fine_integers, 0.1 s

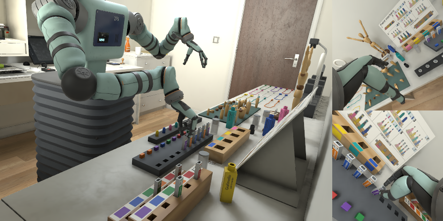R 495 -107 80, 0 0 -100, 98 -18 0, 6, tips 13 25 105, 13 52 106, 6 36 62. L 359 332 266, 0 0 -100, -100 0 0, 81, tips 13 10 103, 18 -89 104, 3 -90 105. Base. Camera 722 -863 396, -36 89 -29, 91 40 10
49524,-10739,7972,24104,20115,24,629,1291,2542,10456,1302,5223,10557,567,3638,6223,35905,33153,26601,22202,-22198,37,8060,1276,1040,10329,1782,-8907,10425,341,-8958,10524,0,0,0

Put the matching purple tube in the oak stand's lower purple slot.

49595,-10767,7125,24104,20115,46,0,1291,3042,10456,1403,4623,10557,562,3682,6204,35905,33148,26607,22213,-22209,43,8060,1269,1030,10332,1784,-8902,10426,340,-8951,10525,-10,-1,-1
